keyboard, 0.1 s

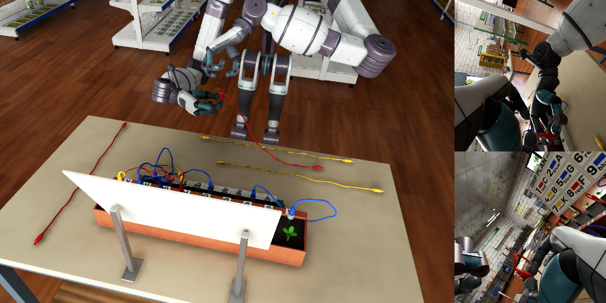R 11 629 973, 100 -1 7, 7 0 -100, 0, tips 26 45 133, 29 70 135, 9 56 78. L 2 550 1004, 5 77 -64, 100 -1 7, 13, tips 24 -35 133, 26 -82 135, 9 -54 93. Base. Camera 861, 3 66 75, 100 -4 0

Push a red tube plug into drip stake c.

-
